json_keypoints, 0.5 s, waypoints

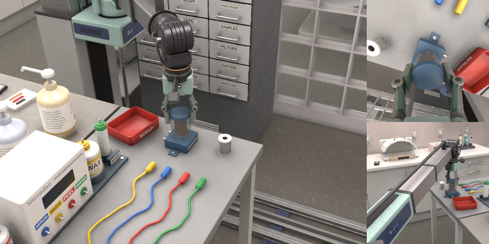R 662 -614 89, 0 0 -100, -91 -41 0, 52. Camera 1161 -1504 812, -39 71 -59, 89 46 -4
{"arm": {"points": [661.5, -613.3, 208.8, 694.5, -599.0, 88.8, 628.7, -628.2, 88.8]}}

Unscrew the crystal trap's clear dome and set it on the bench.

{"arm": {"points": [661.5, -613.3, 208.8, 701.0, -596.1, 88.8, 622.2, -631.1, 88.8]}}
